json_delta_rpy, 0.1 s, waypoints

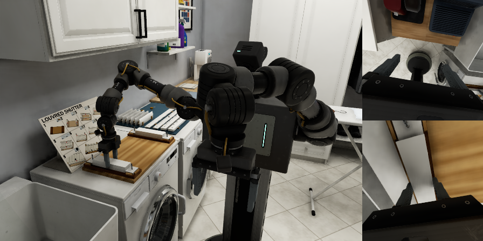R 248 -595 62, 1 0 -100, -100 -7 -1, 49. L 605 59 335, 0 0 -100, 0 -100 0, 110. Base. Camera 1051 178 692, -83 -41 -37, -44 90 0

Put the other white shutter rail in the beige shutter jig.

{"right": {"position": {"x": -0.3, "y": 0.4, "z": 0.7}, "rotation": {"roll": 0.2, "pitch": 0.3, "yaw": -0.4}, "grip": 0.57}, "left": {"position": {"x": -0.6, "y": 0.3, "z": 0.1}}, "base": {"forward": 0.9, "left": 0.0, "turn_left": 0.0}}
